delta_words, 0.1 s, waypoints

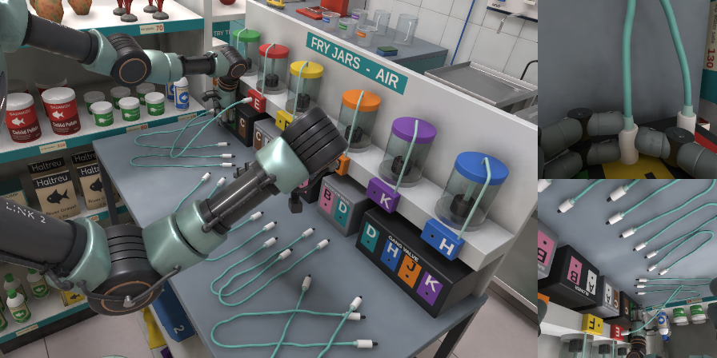R 48 443 614, -14 74 65, -98 0 -21, 126, tips 0 -75 146, 12 74 147, -12 74 147. L -117 629 1183, -17 94 30, -45 -34 83, 6, tips 0 13 128, 12 -10 130, -12 -10 130. Base. Camera 1516, 4 59 81, 100 -7 0

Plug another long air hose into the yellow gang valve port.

R right 5 down 3 away 5 tipaway 0i500500500m500500500 L left 2 down 2 tipnear 1 ccw 1 tipleft 1 close 6t500484490i500514491m500515492 B500500499
